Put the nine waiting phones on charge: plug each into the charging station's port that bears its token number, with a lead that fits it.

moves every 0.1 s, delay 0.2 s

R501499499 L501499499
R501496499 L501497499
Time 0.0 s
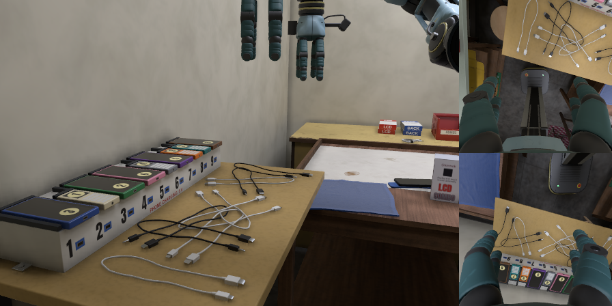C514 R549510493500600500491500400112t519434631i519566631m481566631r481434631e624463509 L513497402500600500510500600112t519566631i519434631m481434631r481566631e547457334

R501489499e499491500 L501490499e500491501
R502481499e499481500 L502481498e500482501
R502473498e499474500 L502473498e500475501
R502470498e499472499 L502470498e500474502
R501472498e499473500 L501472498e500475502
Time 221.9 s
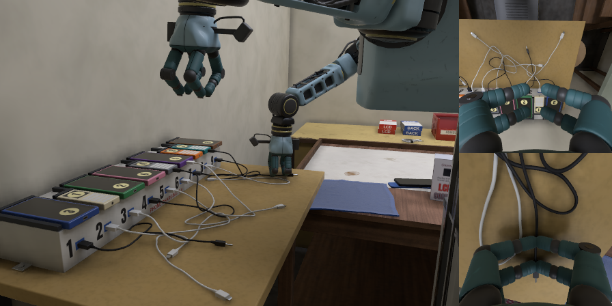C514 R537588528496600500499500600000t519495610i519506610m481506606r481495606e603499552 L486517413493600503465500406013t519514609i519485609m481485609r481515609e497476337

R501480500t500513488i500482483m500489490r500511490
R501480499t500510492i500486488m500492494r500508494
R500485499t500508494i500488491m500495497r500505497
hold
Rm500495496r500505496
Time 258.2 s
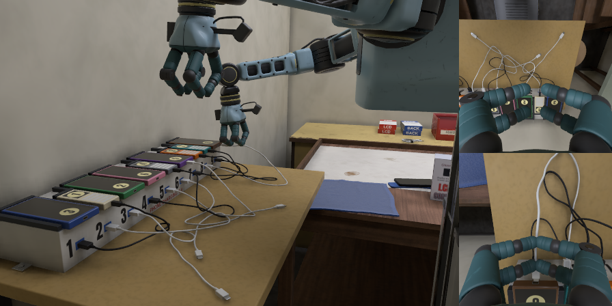C514 R506567538513599496464501407000t519496610i519507610m481506608r481495608e575500549 L486517413493600503464500407013t519515609i519486609m481486609r481514609e497476337

Rm500485486r500515486
Rt500513488i500481482
Rm500484485r500516485
Ri500480480m500484484r500516484
Rt500514487
R500499500500500497500m500483483r500517483
R499498501499500494500t500514486i500479479
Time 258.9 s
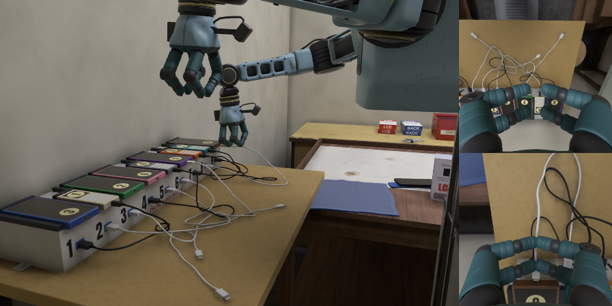C514 R506567538512599497464501407000t519496610i519506610m481506608r481495608e574500549 L486517413493600503464500407013t519515609i519486609m481486609r481514609e497476337

R497498501499500494500r500517482
R496498501499500496500
R497499501500500498500
R498499501
hold
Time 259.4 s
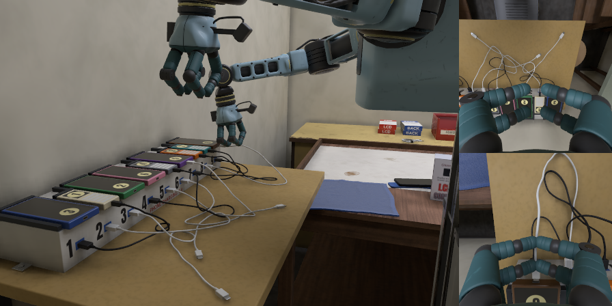C514 R504567539519598495464502407000t519496609i519506610m481506608r481495608e570500547 L486517413493600503464500407013t519515609i519486609m481486609r481514609e497476337

hold
R499500500
hold
hold
R498499501500500500500
R496499501500500499500
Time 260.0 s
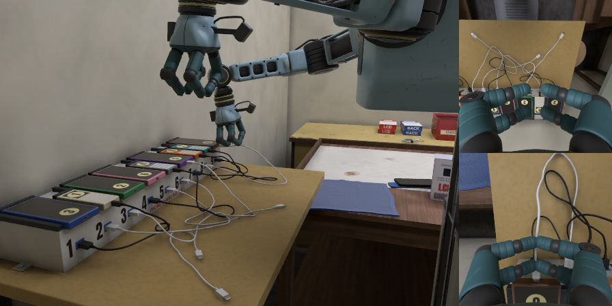C514 R504567539519598496464503407000t519496609i519506610m481506608r481495608e569500547 L487517413493600503464500407013t519515609i519486609m481486609r481514609e497476337

R494499501499500498500
R493499502499501497500
R492499502
R492499503500501498500
hold
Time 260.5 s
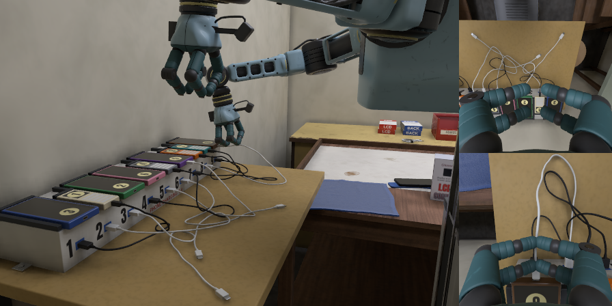C514 R503567539522597494464503407000t519496609i519506610m481506608r481495608e566501545 L487517413493600503464500407013t519515609i519486609m481486609r481514609e497476337

hold
R495499502500500500500
hold
hold
R497499501t500514487i500480479r500517483 L500505501500494500500
R498499501t500507491i500487486m500490489r500510489 L501510502500486499500
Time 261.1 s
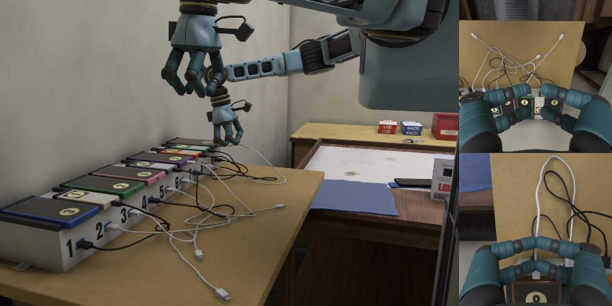C514 R503567539523597494464503407000t519496609i519506610m481506608r481495608e565501544 L487517413493600503464500407013t519515609i519486609m481486609r481514609e497476337

R500500500t500492498i500503496m500504498r500495498 L502520504501474498500
R501499499t500483499i500515499m500516501r500484501 L503528506501464498500
R502499499t500483501i500518501m500518502r500481502 L504534506502456498500
Rt500487501i500514502m500518502 L505536506502452498500
R504498499t500494501m500508501r500493501 L505536505503450498500e497511503
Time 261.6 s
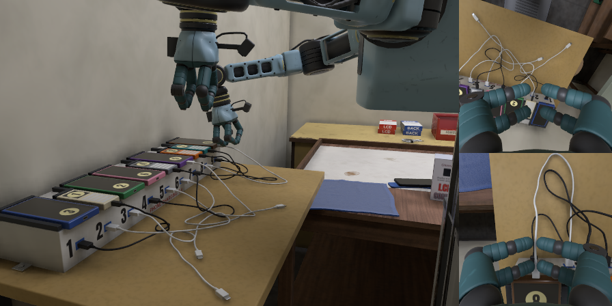C514 R502567539523597495464503407017t519483608i519516608m481516608r481484608e566501545 L487526415495600501503501400013t519515609i519486609m481486609r481514609e496479339

R504496498500500501500m500502500 L503537505503449499500e497511505
R504492498501500504500 L501538505504449499500e498511504
R505487497502500507500 L499538504504449500500
R509478492503500509500m500499500 L499538503504449500500
R513469485503500509500t500505500i500495500m500495500r500505500 L498537502504449501500
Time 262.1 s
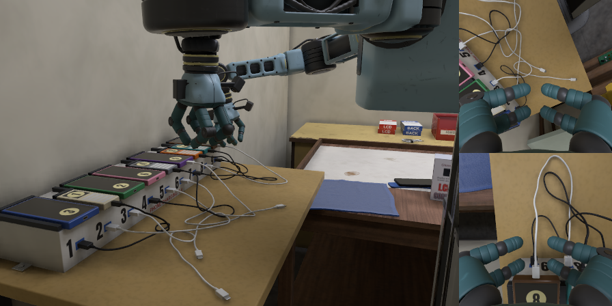C514 R504565539520598495463503407030t519477609i519523609m481524609r481477609e567500546 L488541417496600501565503424013t519515609i519486609m481486609r481514609e495483340

R518459476503500509500 L498538501504450501500
R521452468502500508500t500505500i500495500m500495500r500505500e522482511 L497538500503452502500
R523447463501499507500t500505500i500495500m500495500r500505500 L498541499503460502500
R524445460500499506500i500496500m500495500r500504500 L499544499502469502500
R524445460500499505500t500503498i500496498m500496498r500504498 L500541499502482501500
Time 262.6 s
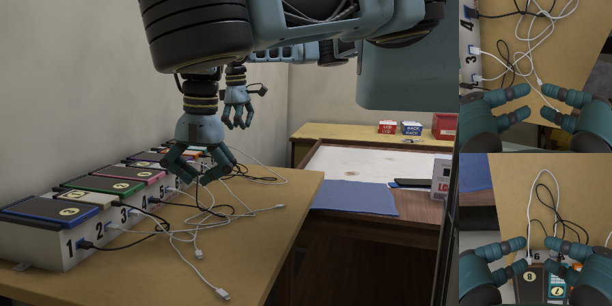C514 R509550530506600501463503407020t519482609i519518609m481519609r481482609e578495551 L487557418494600502599506489013t519515609i519486609m481486609r481514609e495490341

R524445460500500505500t500501500i500498500m500498500r500502500 L500535499501491501500
R523447462500500505500 L500522499
R522451464500499505500i500500501r500500501 L501511499
R518460471500499504500 L501503499
R513472479
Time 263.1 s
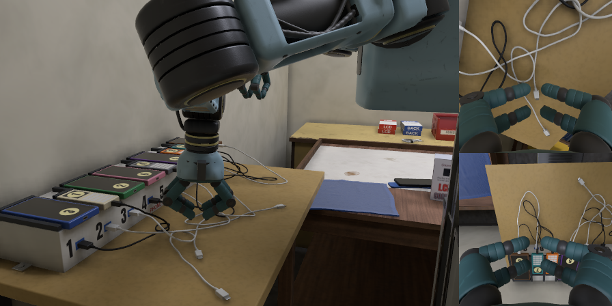C514 R519527514497600502464501407013t519485609i519514609m481515609r481486609e583488553 L486572418493600502599507511013t519515609i519486609m481486609r481514609e495497343

R507484488500500501500
hold
hold
hold
hold
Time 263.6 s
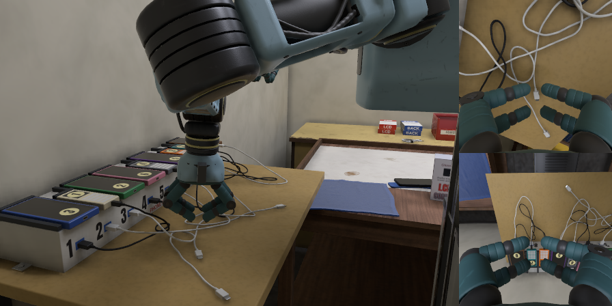C514 R522517507493600503464500407013t519485609i519515609m481515609r481485609e581485553 L486573418492600502599507511013t519515609i519486609m481486609r481514609e495497343

L501505496500499499500t500502500i500497500m500497500r500503500e500499500
L501512492500497498500e501500498
L501521486501495496500t500502500
L502527483501493495500r500501500
L502528485501494495500
L501526489500495497500
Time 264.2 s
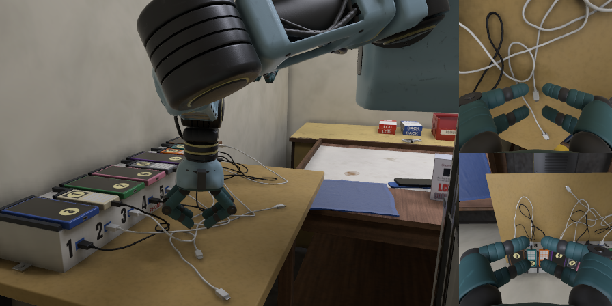C514 R522517507493600502464500407013t519485609i519515609m481515609r481485609e581485553 L486576416494600502599505514017t519516609i519483609m481483609r481517609e495497342

L501520496500498498500
L500515502
L498508510
L496504516
L495501520
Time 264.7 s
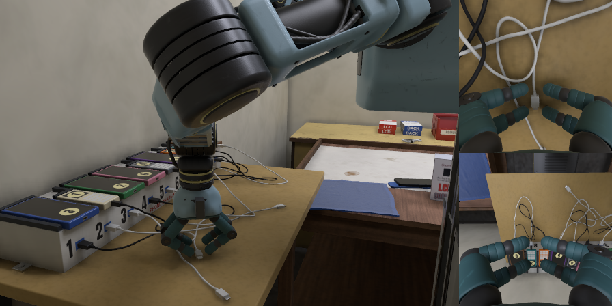C514 R522517507493600503464500407013t519485609i519515609m481515609r481485609e581485553 L486587412500600502598500520018t519517609i519483609m481483609r481517609e497501342

L495500520
L497498516
L498498510t500499500
L501498500t500498499i500504498m500503499r500497499
L502498493t500495497i500508495m500507496r500493496
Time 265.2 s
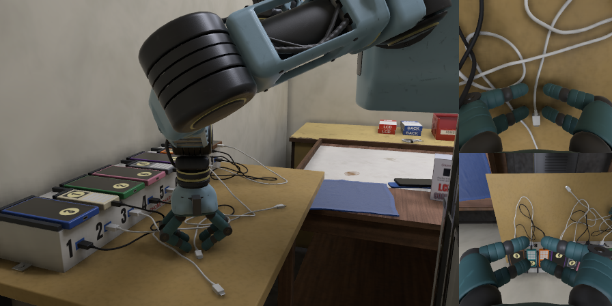C514 R522517507493600503464500407013t519485609i519515609m481515609r481485609e581485553 L485588420500600502598500520018t519517609i519483609m481483609r481517609e494503349

R502499499 L503500491t500499499i500502499m500502499r500498499
L502501493t500497499i500504498m500504498r500495498
Lt500501502i500497503m500498503r500502503
Lr500502502
L501500499m500498502
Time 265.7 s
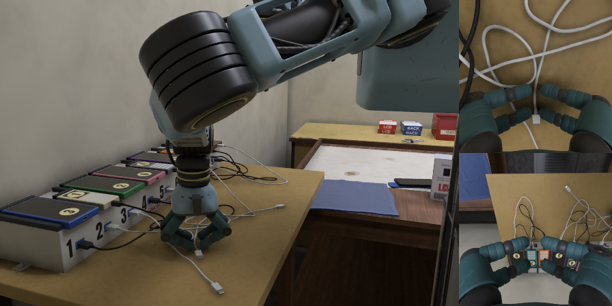C514 R523517507493600503464500407013t519485609i519515609m481515609r481485609e581485553 L485588419499600503598500520010t519514607i519488607m481487607r481513607e495503347

hold
hold
Lt500495500i500504500m500505500r500495500
hold
Lt500495500i500505500m500505500
Lt500495500i500505500m500505500r500495500
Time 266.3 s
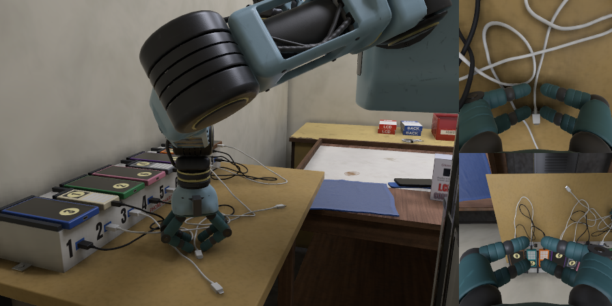C514 R523517507493600503464500407013t519485609i519515609m481515609r481485609e581485553 L485588418499600503598500520009t519512609i519487609m481488609r481513609e495503347

Lt500495500m500505500r500495500
Lt500495500i500504500m500505500r500495500
Lt500495500i500505500m500503500r500499500
L501501500t500494500i500505500m500500499r500501500
Lt500495499
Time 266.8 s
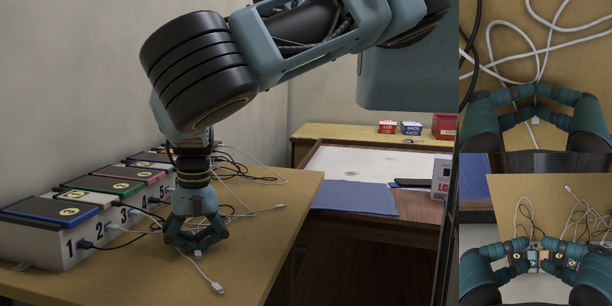C514 R523517507493600503464500407013t519485609i519515609m481515609r481485609e581485553 L485588418499600503598500520000t519505610i519492609m481493610r481507610e495503347

Li500506499
Lt500498498
Li500502498r500499499
L501501499500500500500t500492493i500510491m500508494r500491493
L501499499t500487488i500517484m500515487r500484486
